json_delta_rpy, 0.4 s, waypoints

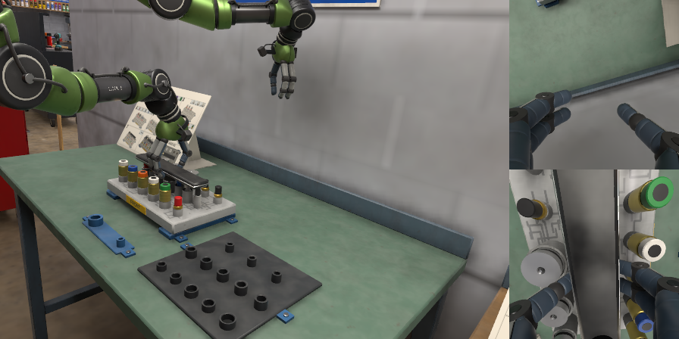R 419 177 99, -5 -2 -100, -84 -54 5, 42, tips 0 -28 145, 12 31 147, -12 31 146. L 745 303 312, 0 -1 -100, -17 99 -1, 53, tips 0 36 146, 12 -34 147, -12 -34 147. Base. Camera 400 -798 440, 24 92 -32, 97 -23 9

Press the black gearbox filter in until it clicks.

{"right": {"position": {"x": 0.4, "y": 0.1, "z": -0.2}, "rotation": {"roll": 0.1, "pitch": -0.2, "yaw": 0.0}, "grip": 0.21, "thumb": {"thumb_x": 0.0, "thumb_y": 21.0, "thumb_z": -6.9}, "index": {"index_x": 0.0, "index_y": -17.6, "index_z": -4.1}, "middle": {"middle_x": 0.0, "middle_y": -16.8, "middle_z": -4.4}}, "left": {"position": {"x": -0.7, "y": -0.6, "z": 0.3}, "rotation": {"roll": 0.1, "pitch": 0.0, "yaw": -0.1}, "thumb": {"thumb_x": 0.0, "thumb_y": 0.9, "thumb_z": 0.0}, "index": {"index_x": 0.0, "index_y": 0.1, "index_z": 0.1}, "middle": {"middle_x": 0.0, "middle_y": -0.9, "middle_z": 0.2}}}
